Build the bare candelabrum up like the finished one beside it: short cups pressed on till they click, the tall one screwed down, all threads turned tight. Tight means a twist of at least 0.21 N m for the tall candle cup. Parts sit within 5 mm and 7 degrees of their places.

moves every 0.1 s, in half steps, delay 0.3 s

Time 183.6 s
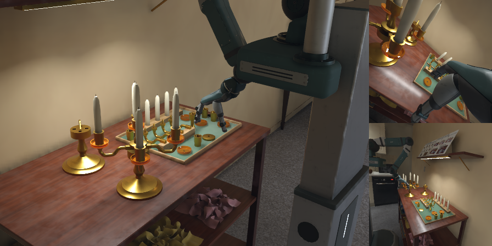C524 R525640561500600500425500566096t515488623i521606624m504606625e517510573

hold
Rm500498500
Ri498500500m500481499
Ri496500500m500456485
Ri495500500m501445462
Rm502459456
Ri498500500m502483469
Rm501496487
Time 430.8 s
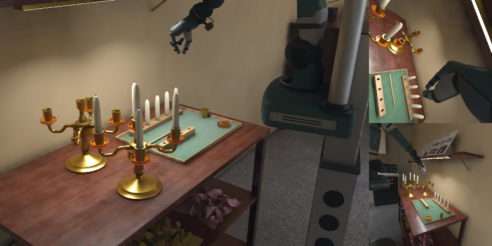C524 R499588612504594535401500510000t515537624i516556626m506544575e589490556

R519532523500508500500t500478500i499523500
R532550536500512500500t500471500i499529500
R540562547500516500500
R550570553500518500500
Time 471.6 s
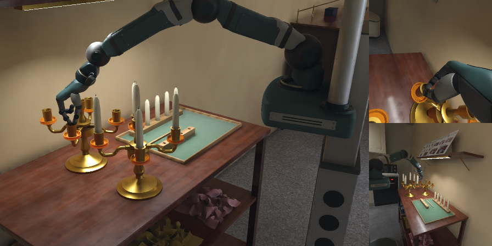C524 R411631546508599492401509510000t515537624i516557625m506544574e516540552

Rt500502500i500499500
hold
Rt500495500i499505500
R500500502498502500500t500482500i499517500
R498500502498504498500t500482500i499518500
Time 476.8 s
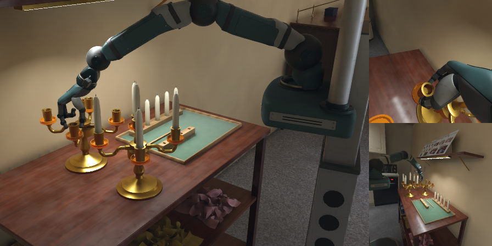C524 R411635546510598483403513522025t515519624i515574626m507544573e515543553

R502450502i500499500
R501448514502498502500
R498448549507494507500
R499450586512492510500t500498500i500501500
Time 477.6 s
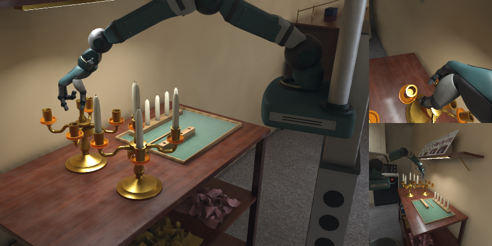C524 R411620559505599490402507518025t515519624i515574626m507544574e520533559

R500516531
hold
R501502504500500500500
hold
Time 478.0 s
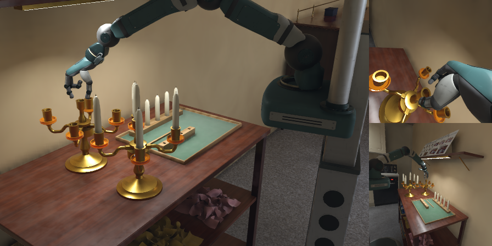C524 R411621576500600500401500515026t515518624i515575626m507544574e520533564

hold
hold
R502516502t500501500
R502532502
R500536502
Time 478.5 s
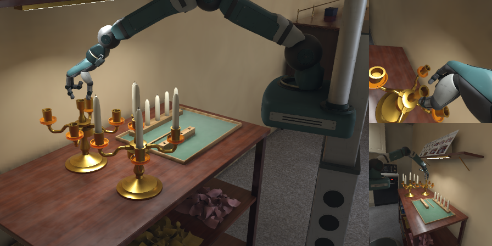C524 R411621577500600500401500515026t515518624i515575626m507544574e520534564

R500530500
R500518500
R500506500
hold
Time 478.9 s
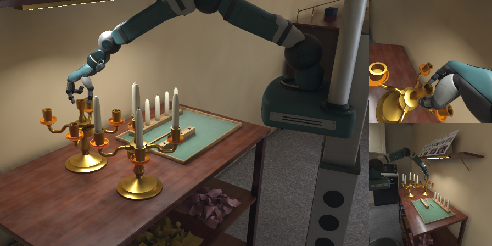C524 R411626577500600500401500515025t515519624i515575626m507544574e519536565

hold
Rt500505500i500494500
hold
Ri500493500
Rt500504500i500493500
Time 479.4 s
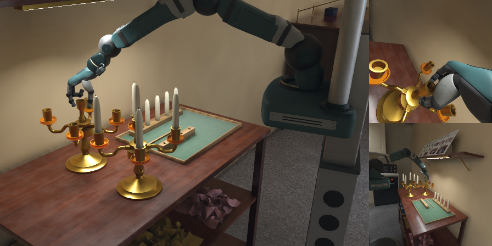C524 R411629577500600500401500515025t515519624i515575626m507544574e518537565

Rt500504500i500493500
Rt500501500i500497499
Rt500505499i501492498m500500499
Rt501510497i502488496m500500497
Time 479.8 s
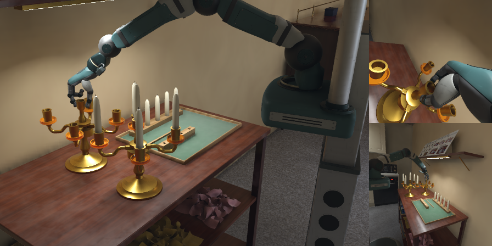C524 R411629577500600500401500515016t515524624i515567626m507544573e518537565

Rt501513497i502485496
Ri502486496m500500497
Rm500500497
Rm500500497
Rm500500497
hold
Rm500500497
hold
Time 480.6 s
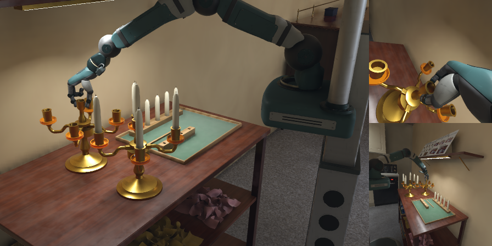C524 R411629577500600500401500515015t515525624i515566626m507544568e518537565

Rm500500497
hold
hold
Rm500501499
hold
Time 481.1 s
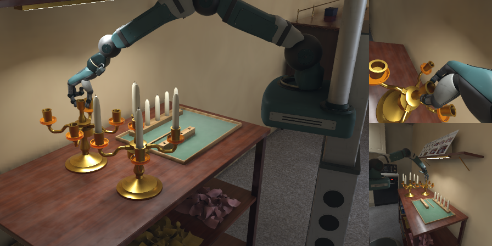C524 R411629577500600500401500515015t515525624i515566626m507544564e518537565

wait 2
Rt500507498i501493498m500500501
Rt500496500i500504500m500500502
Rt498495500i502505500m500499503
Rt492497500i507502500m500499503
Rt486502500i514497500
Rt484507500i516493500m500500502
Rt489509500i511492500
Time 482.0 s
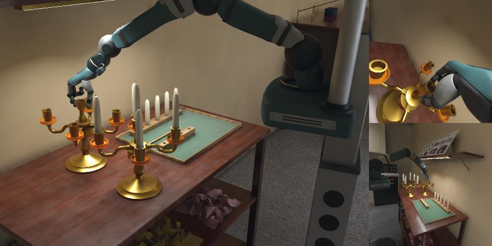C524 R411629577500600500401500515021t514521624i516570626m507544565e518537565

Rt498511500i502490499m500500502
Rt507513499i494487497
Rt511514499i491486496
Rt512508500i493489497
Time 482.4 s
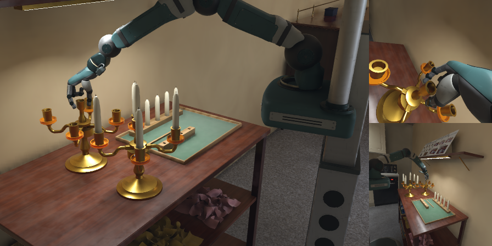C524 R411629577500600500401500515013t498526624i533564626m507544568e518537565

Rt512507500i493489497
Rt513507499i493490496
Rt513507498i492489495m500500501
R500500502500500498500t515508498i492489495
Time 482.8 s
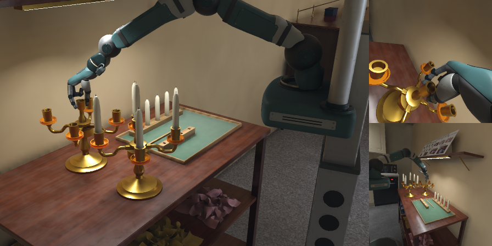C524 R411629577500600500401500515004t500533624i530560626m507544569e518537565

Rt515509497i492489495
Rt516511497i493489496
Ri494488496
Rt513513497i496487496
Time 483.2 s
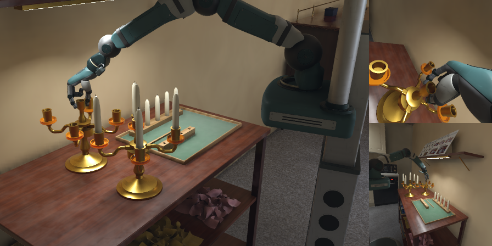C524 R411629576500600500401500515009t503529624i525563626m507544570e518537564

Rt508498500i496502500
Rt506495500i498505500
Rt503495500
Rt496497500i504502500
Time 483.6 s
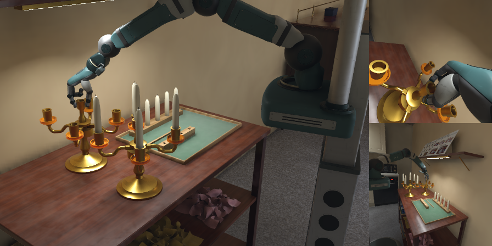C524 R411629577500600500401500515014t510526624i517566626m507544570e518537564

Rt488501500i511499500
Rt484506500i516494500
Rt486508500i514492500
Rt494510500i505491499
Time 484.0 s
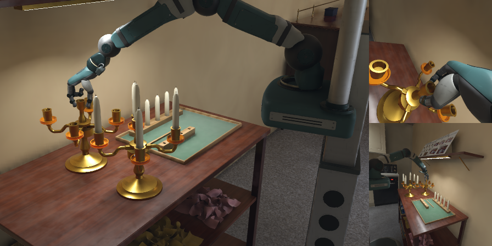C524 R411629577500600500401500515021t514521624i516570626m507544570e518537565

Rt504512499i497489497
Rt510514499i492486496
Rt512509500
Rt512507500i493489497
